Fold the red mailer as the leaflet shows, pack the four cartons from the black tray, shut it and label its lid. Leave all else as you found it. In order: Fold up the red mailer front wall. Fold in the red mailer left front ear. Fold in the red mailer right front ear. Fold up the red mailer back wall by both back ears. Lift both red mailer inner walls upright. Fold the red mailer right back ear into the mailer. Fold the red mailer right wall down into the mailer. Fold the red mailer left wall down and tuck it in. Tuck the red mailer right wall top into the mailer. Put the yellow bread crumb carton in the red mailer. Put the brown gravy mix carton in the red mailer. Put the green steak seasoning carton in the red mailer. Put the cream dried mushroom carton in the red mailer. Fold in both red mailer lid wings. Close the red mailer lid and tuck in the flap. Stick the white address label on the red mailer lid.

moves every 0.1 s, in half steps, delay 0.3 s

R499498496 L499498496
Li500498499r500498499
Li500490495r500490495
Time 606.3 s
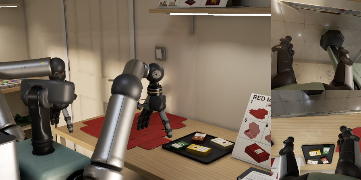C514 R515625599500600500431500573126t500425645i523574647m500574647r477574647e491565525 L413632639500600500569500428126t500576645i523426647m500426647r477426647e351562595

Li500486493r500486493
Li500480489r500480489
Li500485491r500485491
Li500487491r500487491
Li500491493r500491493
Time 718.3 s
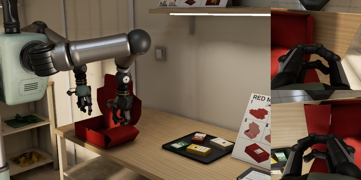C514 R480641664494600507433491574028t500501635i523478597m500548645r477478597e500536594 L427642722506600493433509574026t500499635i523520591m500454647r477524593e365533756

hold
R506502489510500510500 L501512496505502503500
R512502477522502520500 L503524493510502508500e548504483
R515504471527502523500 L504530491512502510500e557504477
R515504473527502523500 L504528491512502510500e553510478
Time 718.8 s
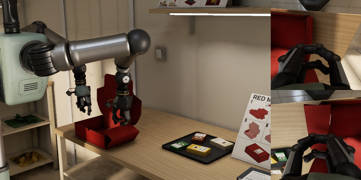C514 R480641663489599512434484574028t500501635i523478597m500548645r477478597e500537591 L427644722504600495433507574026t500499635i523520591m500454646r477524593e366534755

R514508477527502523500 L503528495512500510500
R511512482527502523500 L500528498510500510500
R510518486527500523500 L498526500510502508500
R510522486527500523500 L500522500510502508500
R508524486527500523500 L500518498509500506500
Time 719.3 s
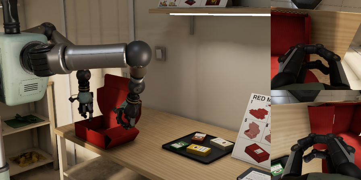C514 R484643657468588536443452566028t500501635i523478597m500548645r477478597e499546565 L428652721494600505434492575026t500499635i523520591m500454646r477524593e380536749

R508526486527500523500 L499516496507500503500
R506530489527500523500 L499512496502500502500
R503536493527502521500 L498510498
R498544498525502522500 L498508500
R494548503522500520500e503544528 L498510498
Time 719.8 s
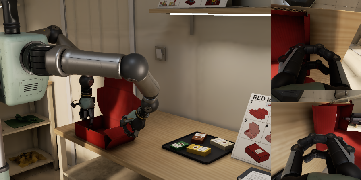C514 R487651654450567556456425550028t500501635i523478597m500548645r477478597e496555556 L428657720490599511435485575026t500499635i523520591m500454646r477524593e387540745

R494532503514500511500e502530520
hold
Rm500499500
hold
Rm500497500
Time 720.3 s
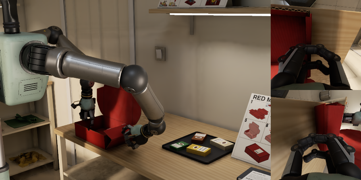C514 R486659655444552564466415540028t500501635i523478597m500548645r477478597e496564558 L429657720491599511435486575026t500499635i523520590m500454646r477524592e387540745

Rm500496500
R498498502
R497498505
hold
hold
